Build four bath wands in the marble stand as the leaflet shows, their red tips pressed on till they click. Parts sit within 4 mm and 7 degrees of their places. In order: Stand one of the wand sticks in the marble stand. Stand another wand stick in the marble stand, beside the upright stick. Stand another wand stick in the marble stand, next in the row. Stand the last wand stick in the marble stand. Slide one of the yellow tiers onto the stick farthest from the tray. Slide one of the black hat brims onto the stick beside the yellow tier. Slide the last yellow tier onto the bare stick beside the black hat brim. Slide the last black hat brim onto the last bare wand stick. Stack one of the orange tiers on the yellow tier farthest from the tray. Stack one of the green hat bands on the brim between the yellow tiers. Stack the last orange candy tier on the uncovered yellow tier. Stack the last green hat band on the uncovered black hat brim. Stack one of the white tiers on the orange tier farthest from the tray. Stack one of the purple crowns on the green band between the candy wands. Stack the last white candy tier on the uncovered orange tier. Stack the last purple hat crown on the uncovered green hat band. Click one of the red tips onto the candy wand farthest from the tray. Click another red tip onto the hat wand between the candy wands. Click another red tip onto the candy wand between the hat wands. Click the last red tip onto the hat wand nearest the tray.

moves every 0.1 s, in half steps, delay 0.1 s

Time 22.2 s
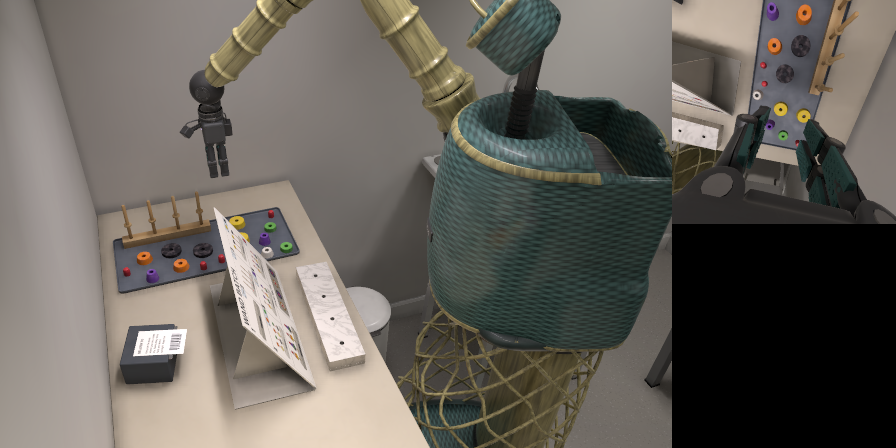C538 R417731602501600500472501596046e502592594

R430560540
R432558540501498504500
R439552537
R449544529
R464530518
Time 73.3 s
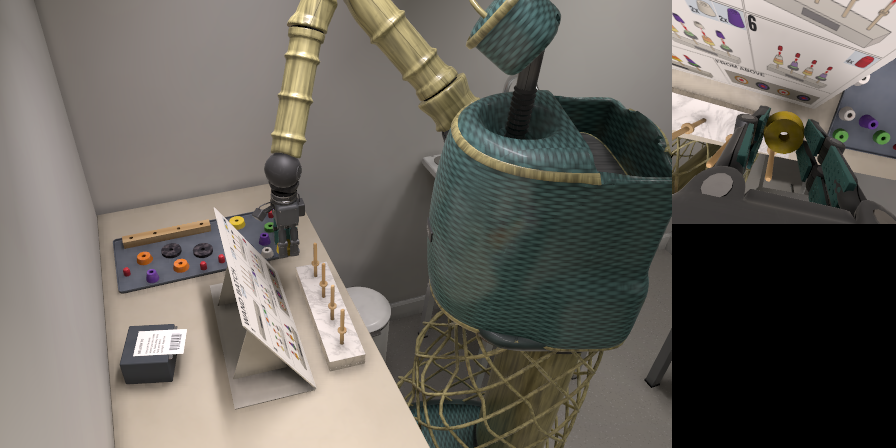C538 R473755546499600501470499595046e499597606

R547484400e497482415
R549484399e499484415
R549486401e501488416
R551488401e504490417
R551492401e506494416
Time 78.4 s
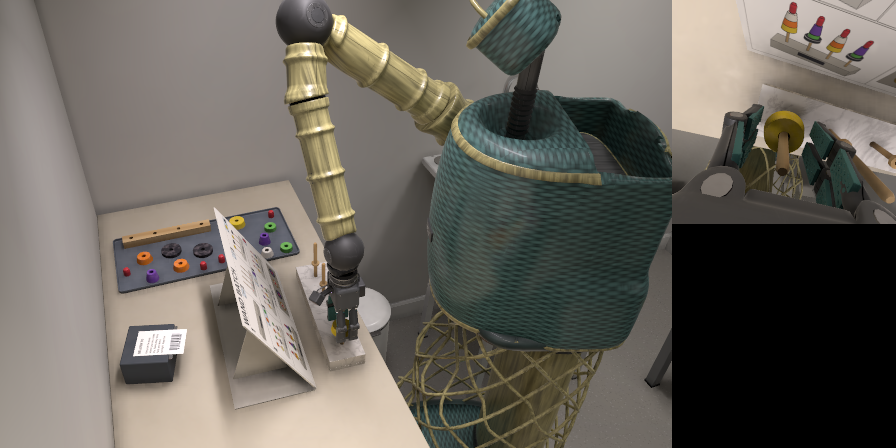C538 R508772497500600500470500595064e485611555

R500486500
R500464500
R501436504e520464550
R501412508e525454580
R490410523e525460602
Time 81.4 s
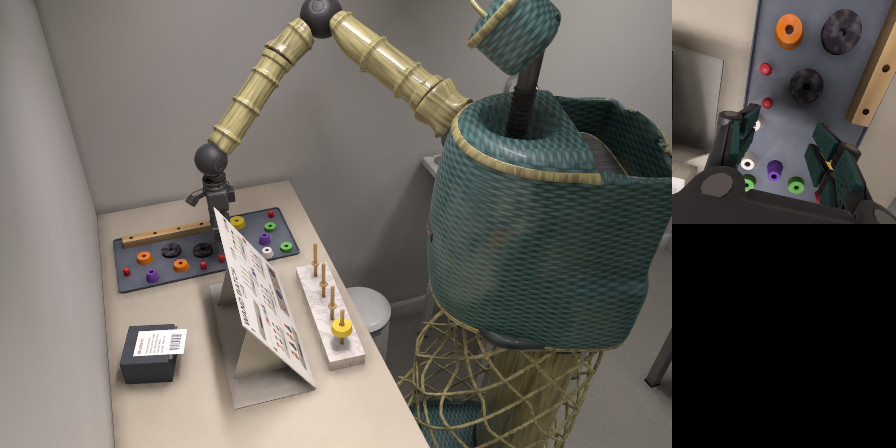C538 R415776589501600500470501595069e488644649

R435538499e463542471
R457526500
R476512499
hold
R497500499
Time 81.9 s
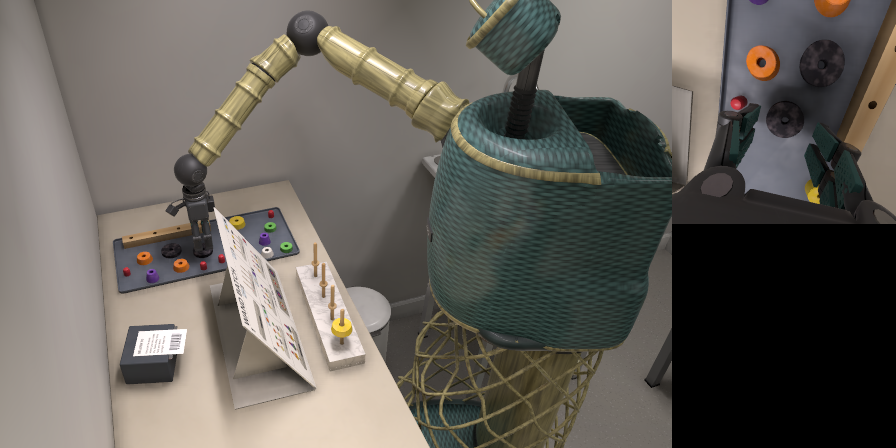C538 R405782589501600500470500595069e482650644

hold
hold
R500514500
R498528501500502500500
R498536501
R499536498
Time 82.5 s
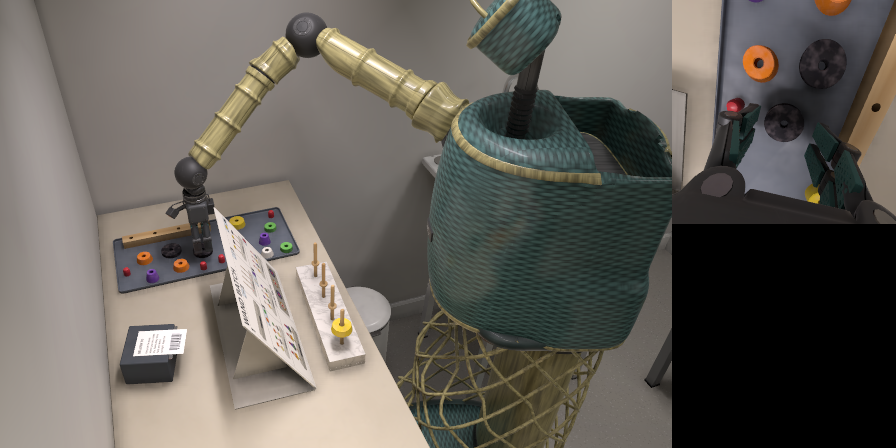C538 R404786589500600500471500596069e480653643

R499526498
R499514498e496514501
R502508499
hold
hold
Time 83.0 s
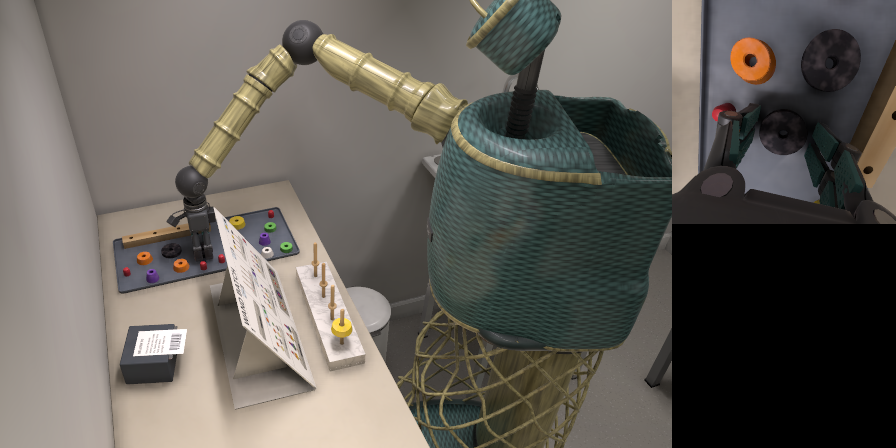C538 R404792589500600500471500596069e479656643

R499498498500500500473
hold
hold
hold
hold
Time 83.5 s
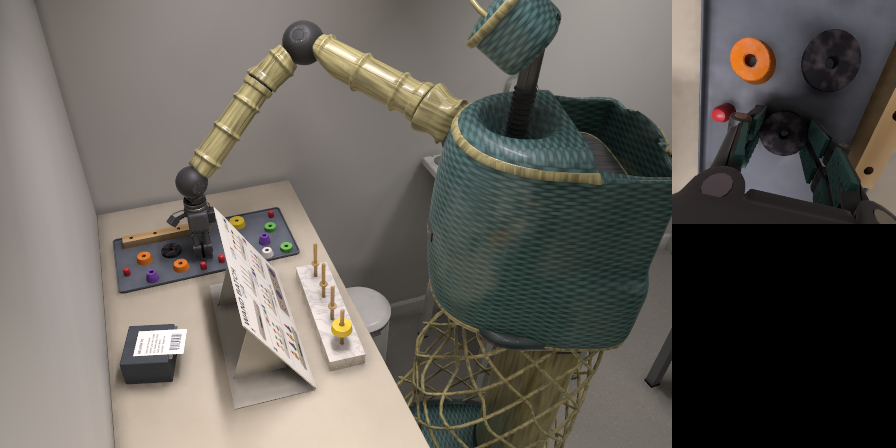C538 R404792589500600500471500596055e479656643

hold
hold
hold
R501498497
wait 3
R501480497
R506456498
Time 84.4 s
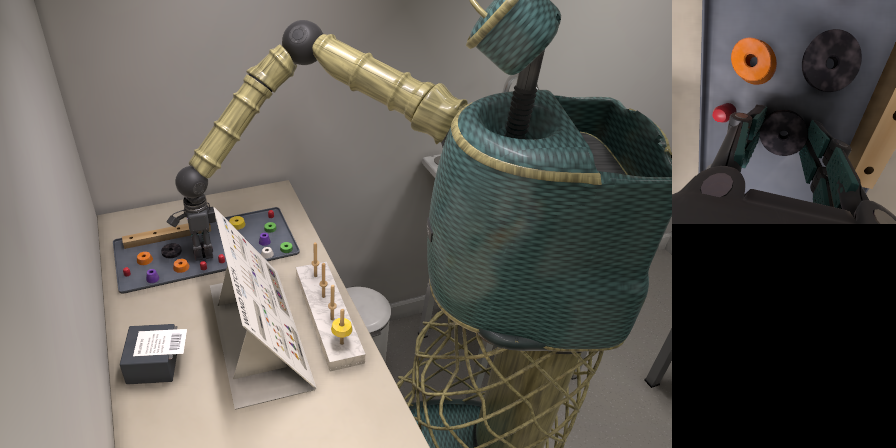C538 R404790589500600500471500596055e479655643

R527438498
R550430496e540446530
R569430495e548442535
R583436491e551440532
R588442489e551446532
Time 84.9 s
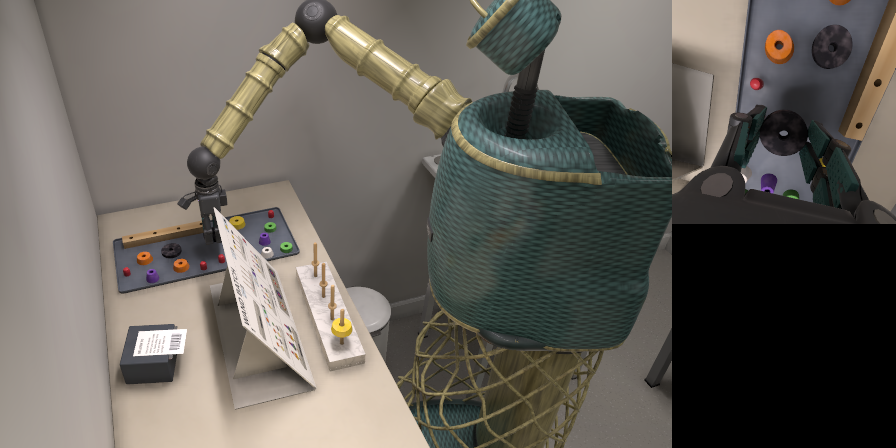C538 R419773588499600500471500596055e490640650

R591446490e553450531
R592450488e551452527
R593452481e548454520
R591456469e540456510
R588462455e530460499
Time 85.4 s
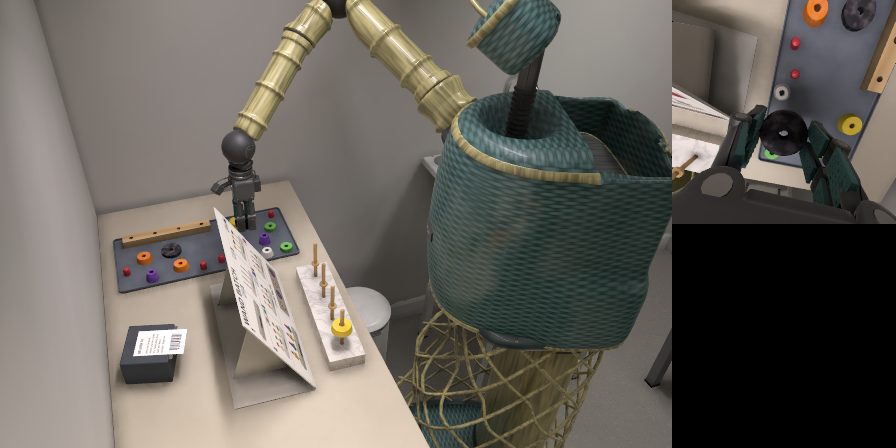C538 R444759583499600500471500596055e504626656

R580470441e512462480
R572480427e494464464
R564486417e480468448
R559490410e474470439
R559492408e472472434
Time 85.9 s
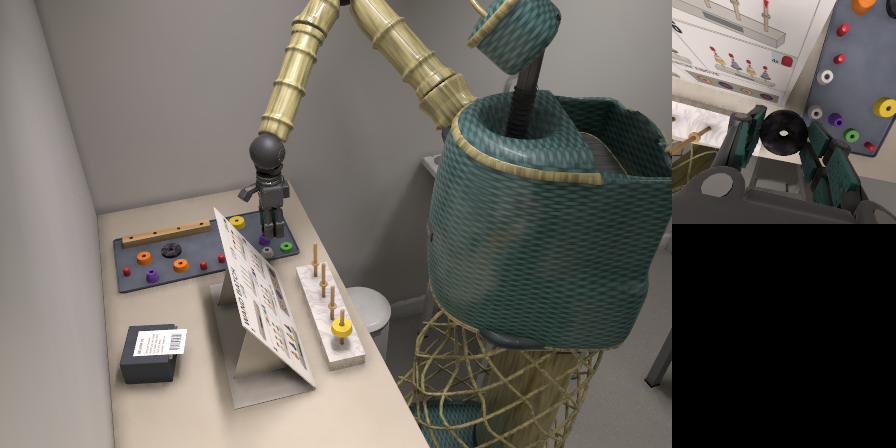C538 R463753563500600501471499596055e502616644

R559492410e472474429
R557490409e473474427
R555492410e473476420
R554492408e474478416
R553494406e474480411
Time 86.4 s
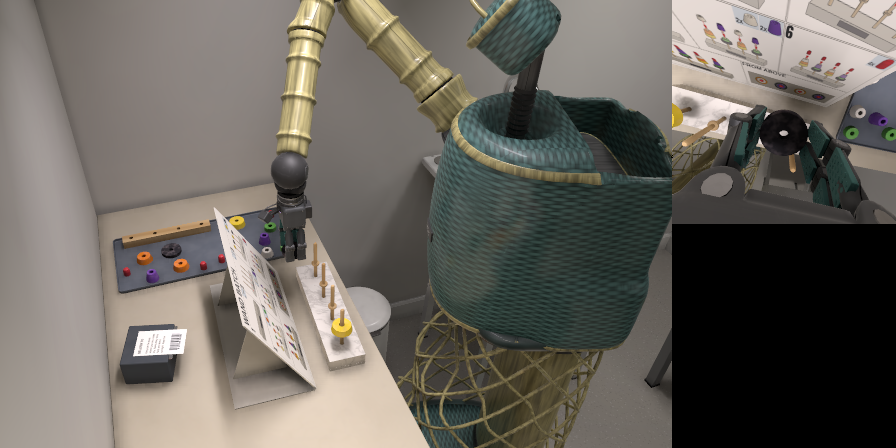C538 R478751539500600501471499596055e495608622

R555496405e477484408
R555498410e481486408
R548502419e484490414
R541504430e485494424
R530506450e490500446
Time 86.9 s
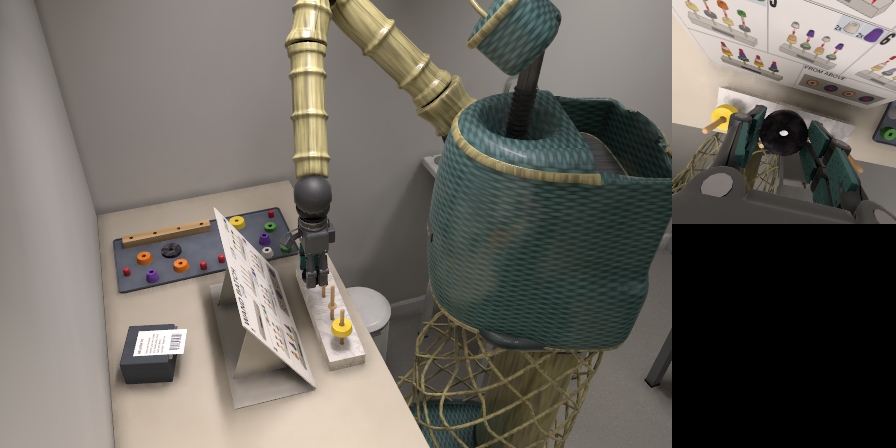C538 R492751516500600501471499596055e490604596

R517506472e492502469
R508502486e495502487
R502500495e499500496
Re500502500
hold
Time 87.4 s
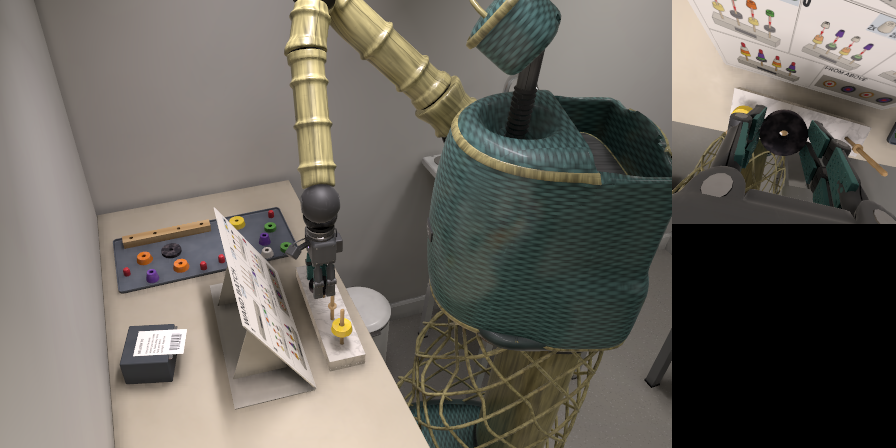C538 R495752512500600500471500596055e489604592

R503500501
R513502510
R524502517
R531502520e510488503
R530504521501498502500e507492502
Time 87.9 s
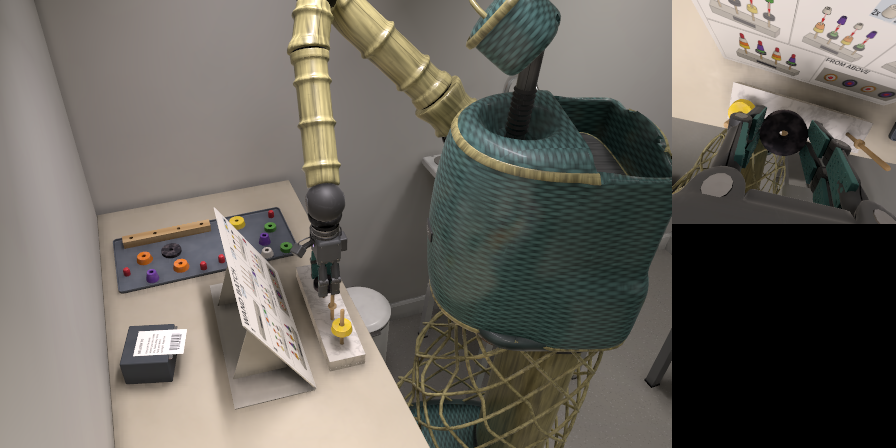C538 R499752515500600500471500596055e491602592

R520510514e502498495
R509514507e496502491
R503518503
R502522499
R501536497
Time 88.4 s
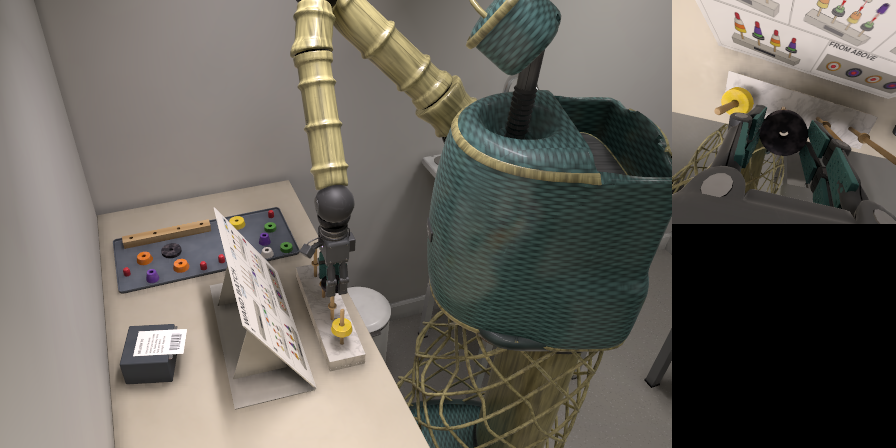C538 R502757517500600500470500595055e490603589

R499550498e474526461
R500558500e470534460
R500556500
R501542502
R502526499
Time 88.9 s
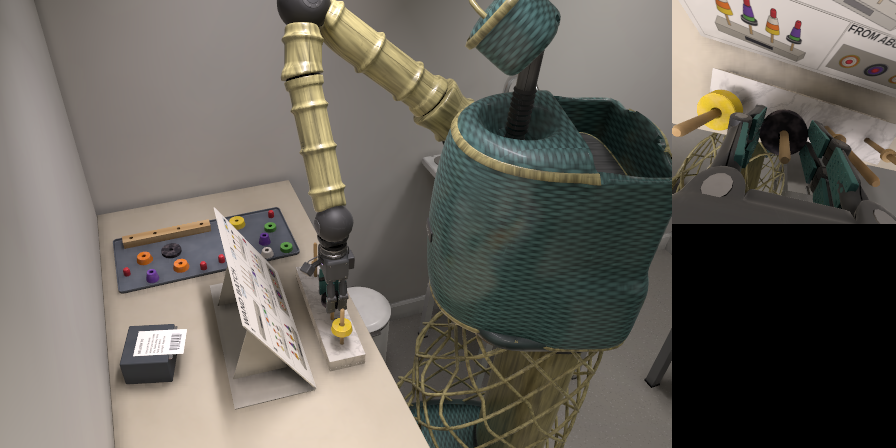C538 R502771517500600500470500595055e483611578

R500512500
hold
hold
R500500500
hold
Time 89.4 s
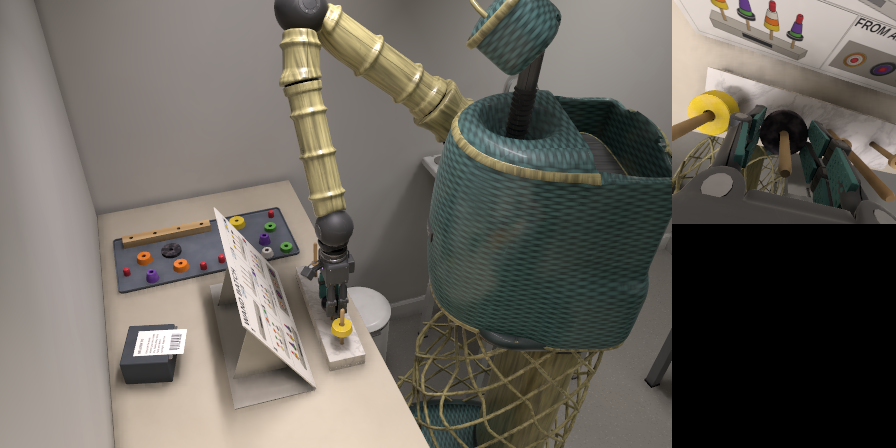C538 R502772517500600500470500595055e482612577

hold
hold
R500500500500500500514
hold
hold
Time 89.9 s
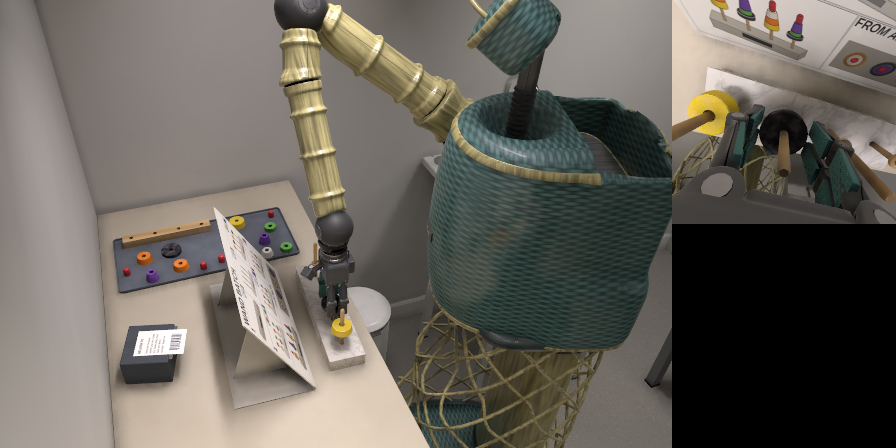C538 R502772517500600500470500595069e482612577

hold
hold
R499482498
R499460498
R499434503e535458551
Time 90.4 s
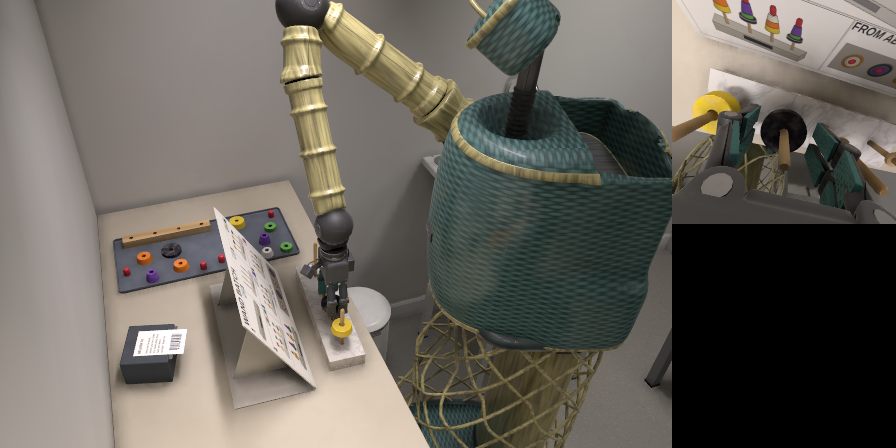C538 R502768517500600500470500595069e485609579

R497414508e543454578
R486418525e543462595
R473436541e538478603
R457462560e527498608
R442486576e518514607
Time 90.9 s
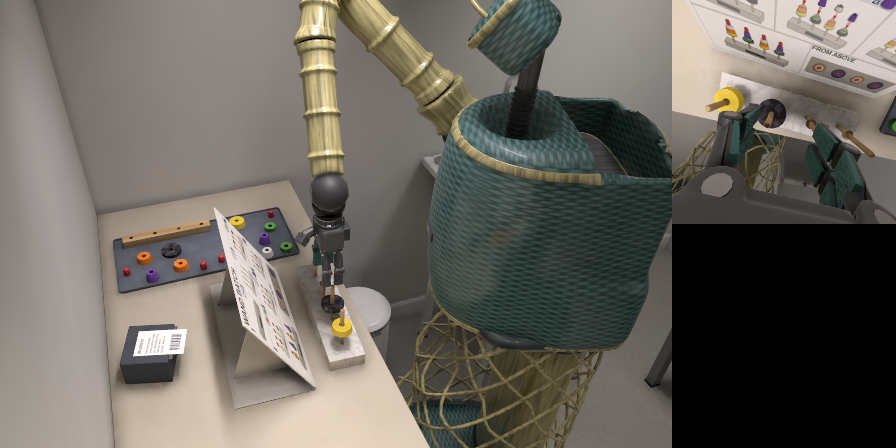C538 R496749526499600500470500595069e495601605

R438504584e515524599
R438512584e514528591
R438516582e513528583
R438520582502500499495e514530574
R438524582e514532570
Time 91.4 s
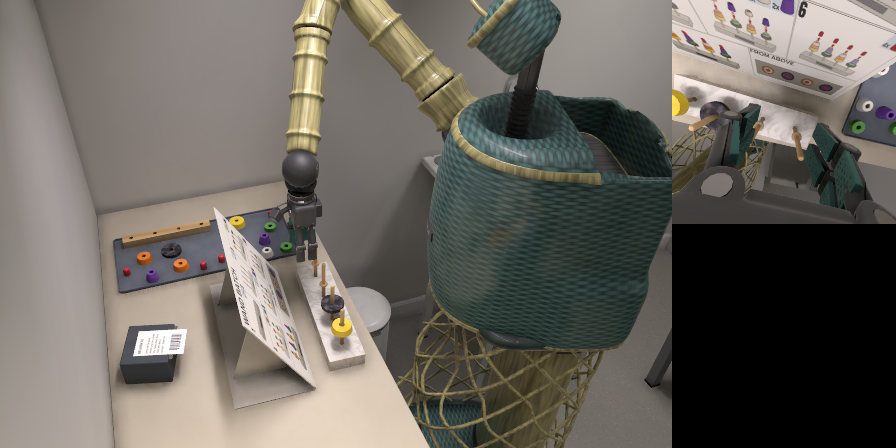C538 R478752549500600499470501595066e499609631

R438524582e515532565
R438524582e513532560
R440526582e511534556
R440530582e511534551
R439532580e509536546
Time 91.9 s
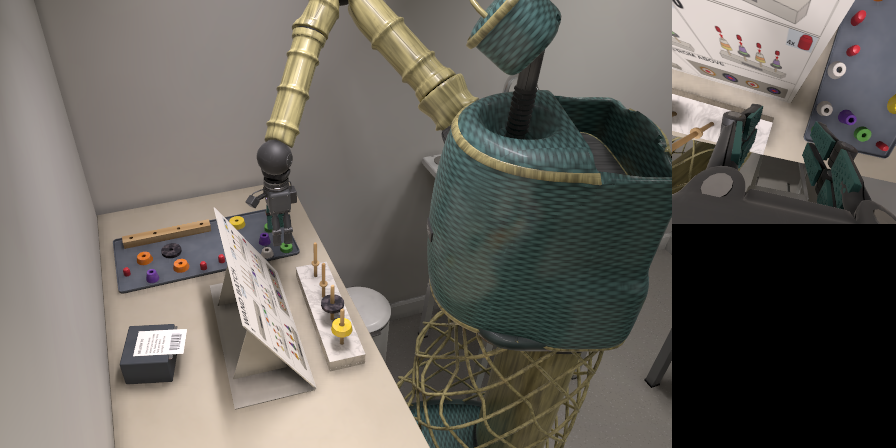C538 R462759571501600499470501595064e503619649

R441536579e506538543
R443538578e505538539
R443538580e503538535
R443538580e502538533
R443536578e500540528
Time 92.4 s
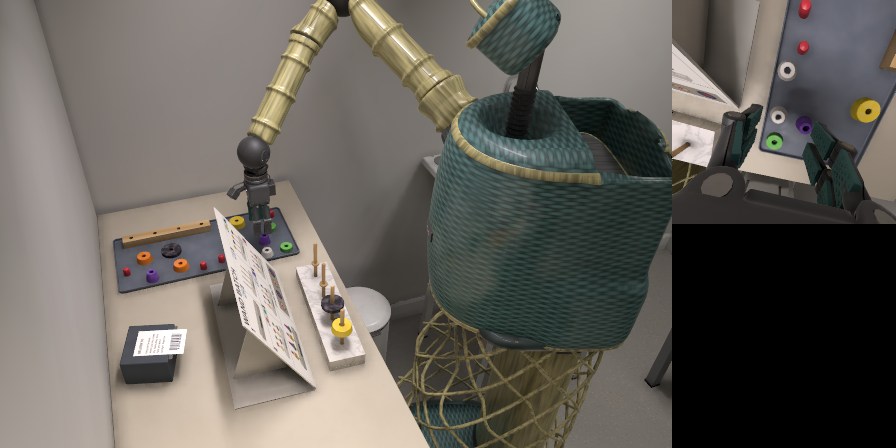C538 R445769593501600499470501595064e505631660

R443536578e502540527
R441534579e501540525
R443534578e498540522
R446530570e496536517
R455528561e494532513
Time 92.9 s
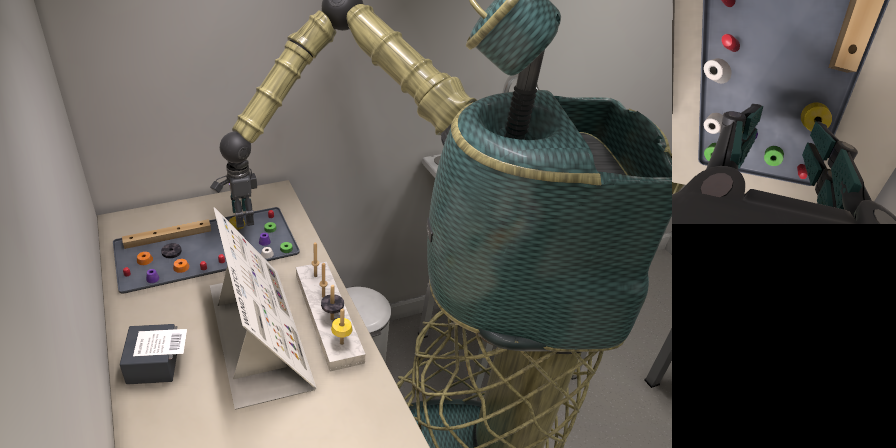C538 R430779615501600499470501595064e504642667

R467520543e497522508
R479512528
R492504512
hold
R499498498501502502500
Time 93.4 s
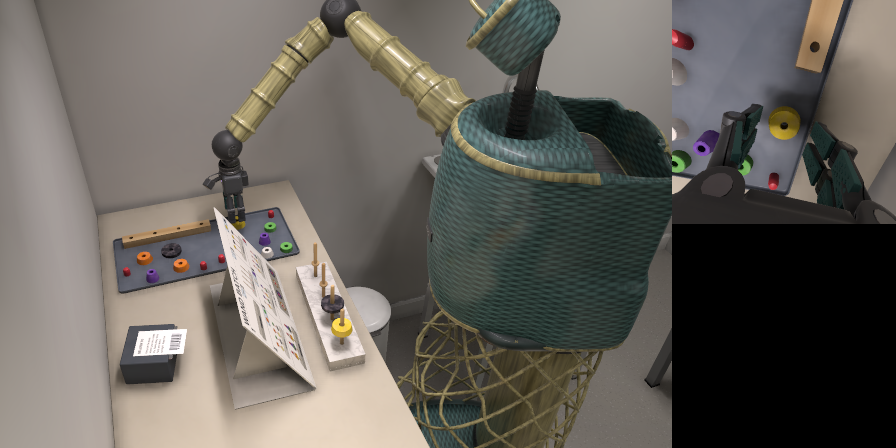C538 R424782622500600500470500595064e504646668

hold
hold
R503518501
R505536502
R504538500
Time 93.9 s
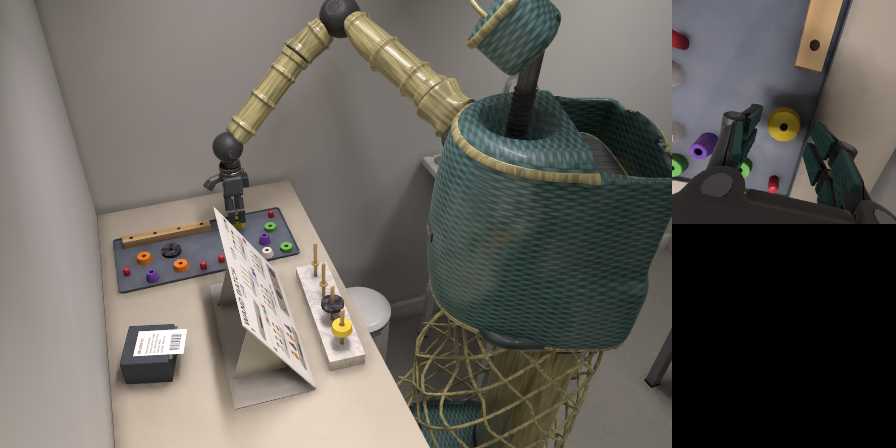C538 R425786622500600500471500596064e502648667

R502526499
R499512498e496510501
hold
hold
R502500499500500500469
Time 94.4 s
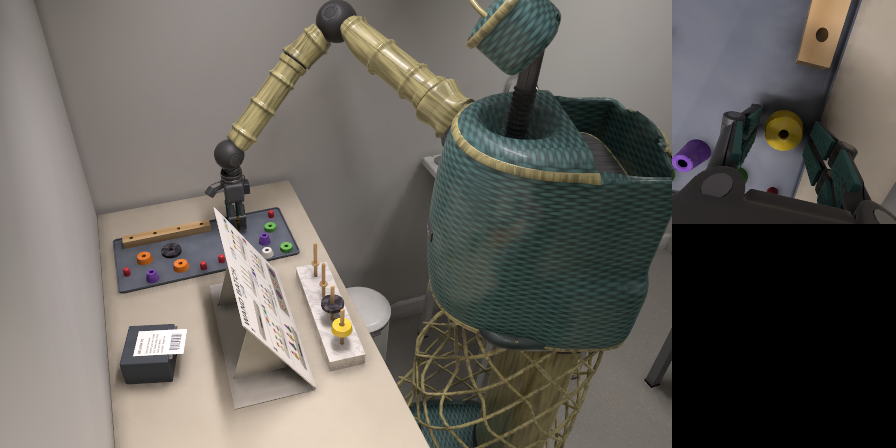C538 R425790622500600500471500596064e501650667

hold
hold
hold
hold
R499498498
hold
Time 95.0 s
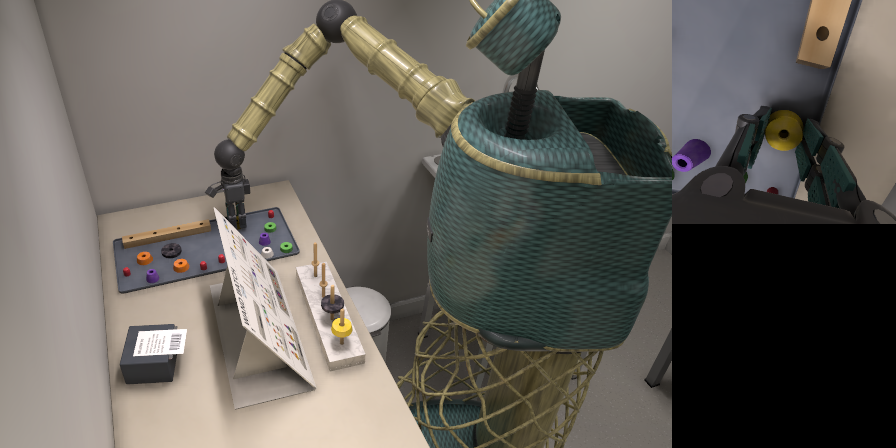C538 R425790622500600500471500596044e501650667

hold
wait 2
R502482499
R503466497
R512460482
R525458465e512472497
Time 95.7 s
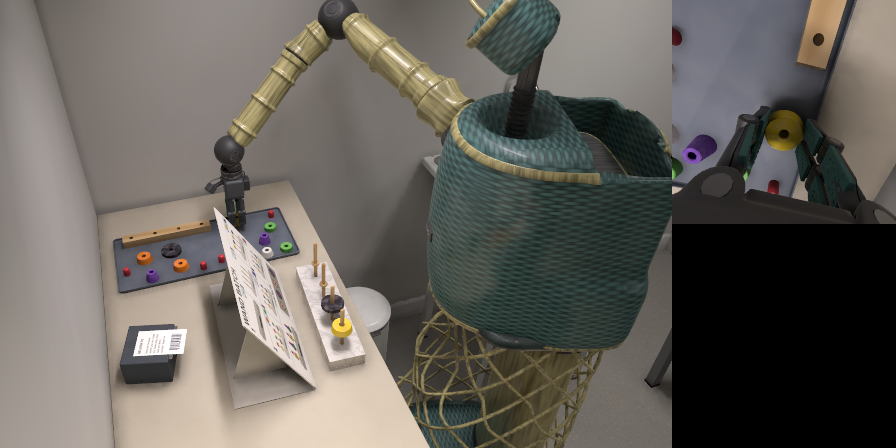C538 R426784621500600500471500596044e503646667

R536452445e515462494
R547444428e515454490
R555442421e512450482
R558444417e509450479
R558450417e506452476
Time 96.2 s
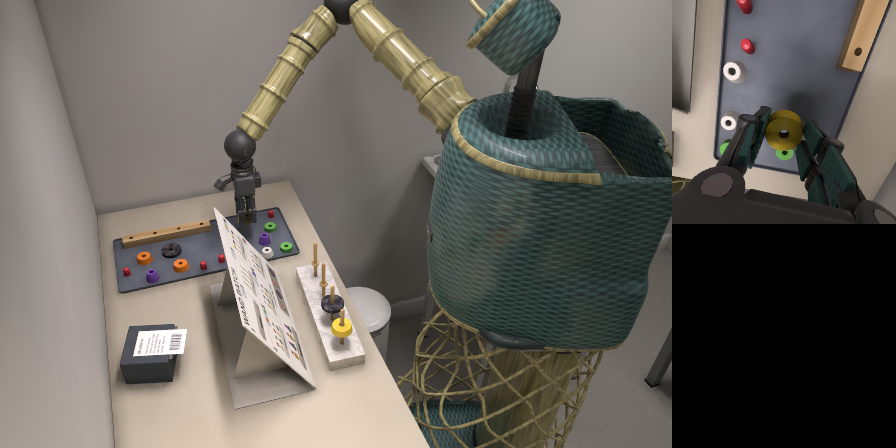C538 R439770602499600500471499596044e507633663

R558454417e504454471
R559460415e498458467
R560464412e493460460
R561470410e488460453
R563474409e485464450
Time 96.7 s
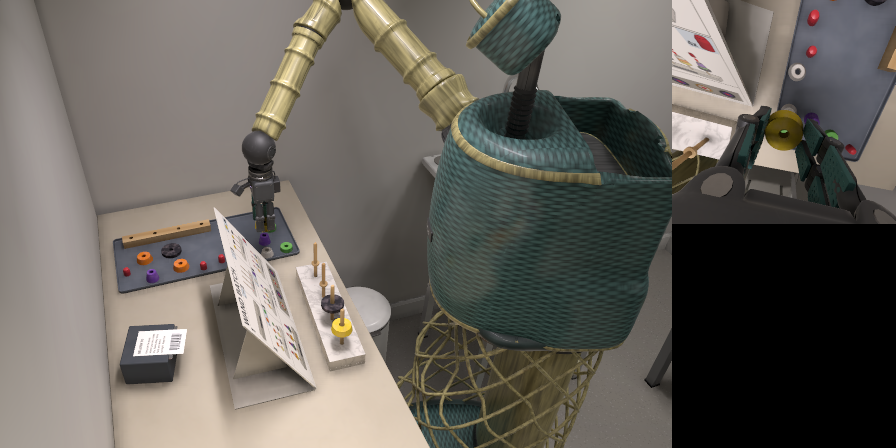C538 R456759579499600500471499596044e506621653

R561474410e483464446
R562474411e484464442
R564474411e485464439
R564474411e485464433
R566478410e482466427
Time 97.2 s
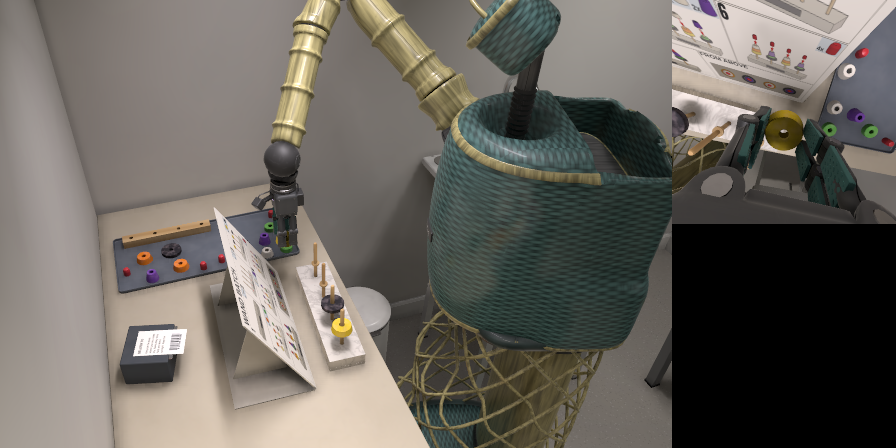C538 R473752555499600501471499596044e501610635

R564482411e481470424
R560488418e482476426
R555496431e485482433
R539500451e489490449
R524502469e492496469
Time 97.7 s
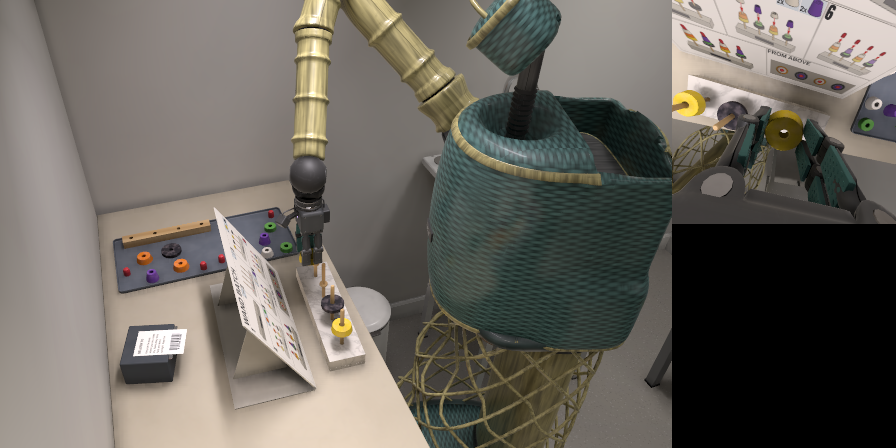C538 R488750535500600501471499596044e497602615

R509502486
R503500497
hold
hold
R511502506
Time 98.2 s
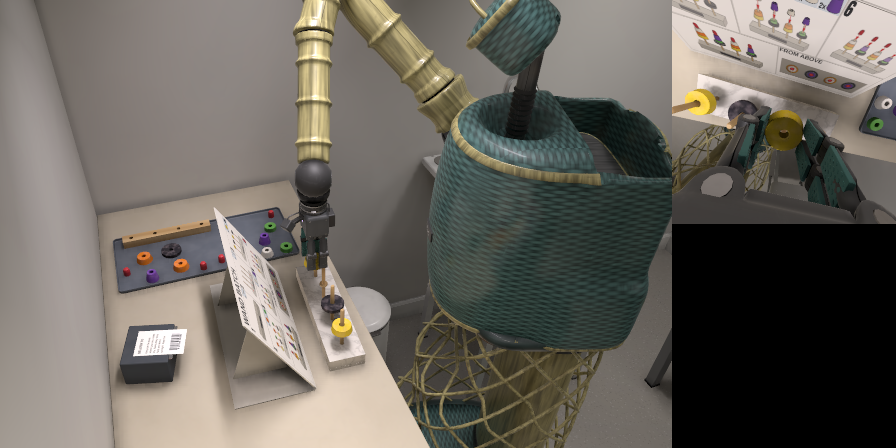C538 R490750534500600500471500596044e497602613

R522504513500498500500
R526506518
R524508517
R514510509e496502500
R505514502e489508494
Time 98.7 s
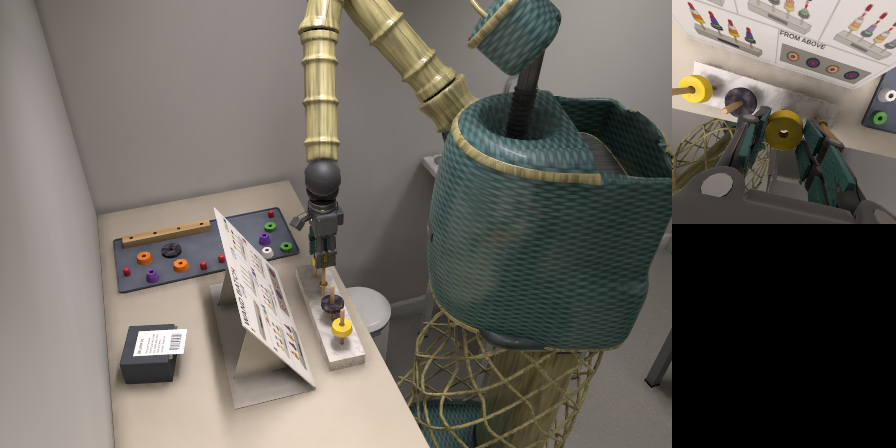C538 R495752537500600500470500595044e498601614

R499520498e486510486
R499524498e484510481
R502538499e475518473
R502552499e465526464
R500556500e462532463
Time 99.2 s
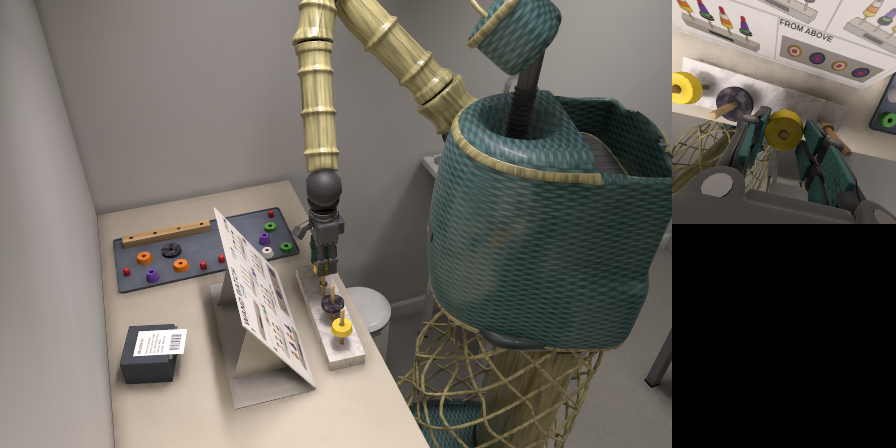C538 R496761537500600500470500595044e491606607

R500552500e464532469
R502538499
R500522500
R500510500
hold
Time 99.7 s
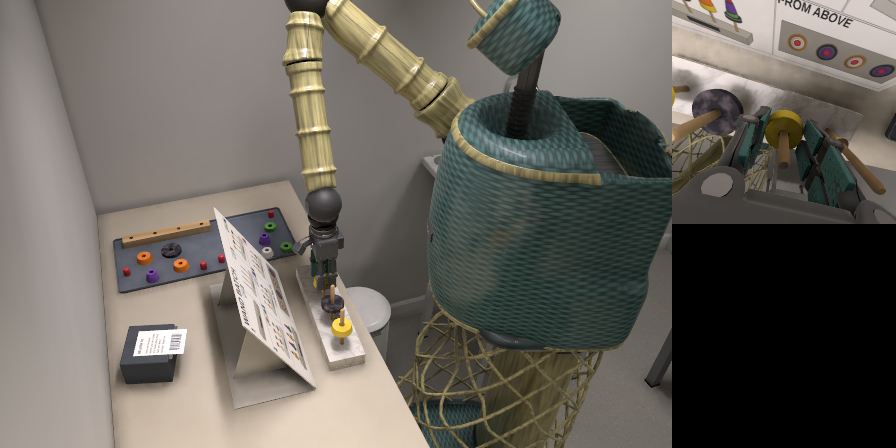C538 R495770537500600500470500595044e485612602

hold
hold
R500500500
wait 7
R500500500500500500520
hold
hold
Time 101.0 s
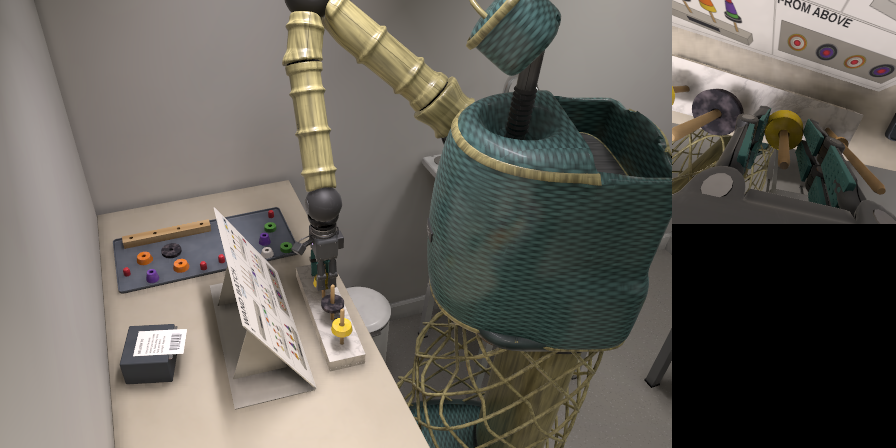C538 R495770537500600500470500595062e485612602

hold
hold
R501486497
R502466499
R498440501e544460535
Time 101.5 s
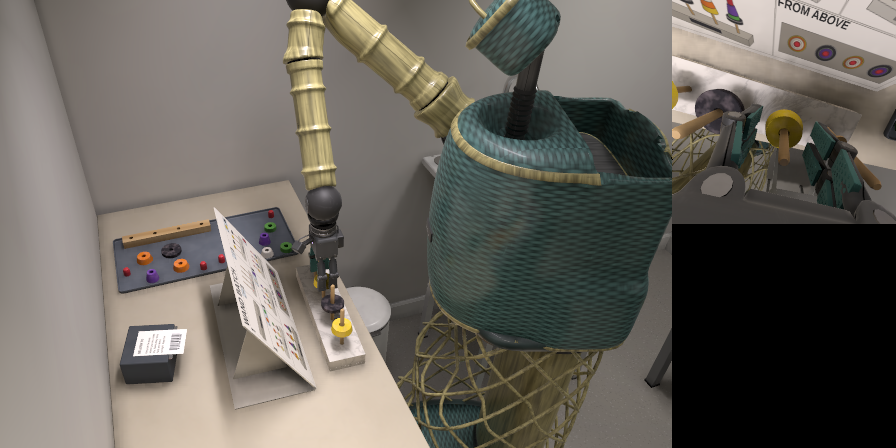C538 R495767537500600500470500595064e488609603

R493416503e559454558
R478414515500498500500e560464577
R457432532e550486590
R438458550e537510595
R427480565502498499500e527524592
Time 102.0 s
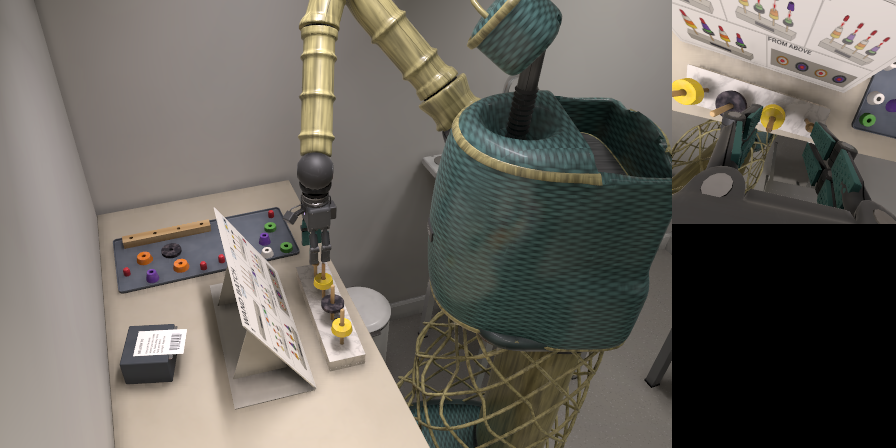C538 R487748544500600500469500595064e502602625

R423492573e524530583
R425500577500498500505e521532576
R425504577e517532566
R424508575503498501500e512534558
R424514575
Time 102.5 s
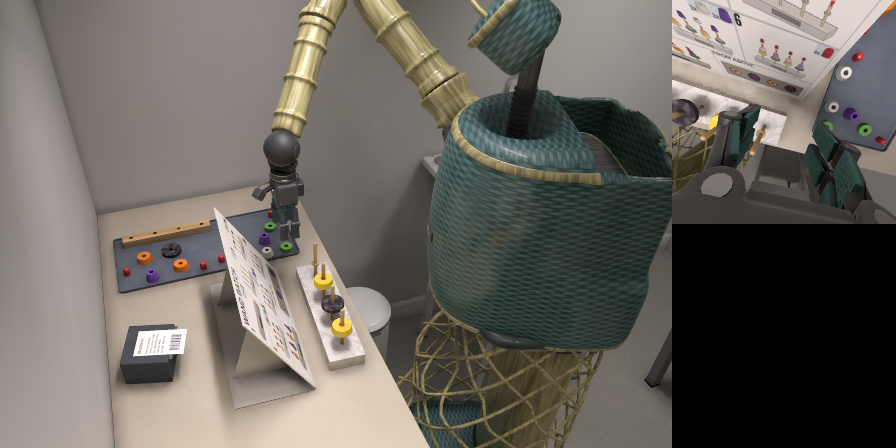C538 R466748564500600499467501594069e507612646

R424518575
R423522571501498502500e499538537
R422528565e490544530
R416536554503498501500e477542513
R409542542503498501500e462542496
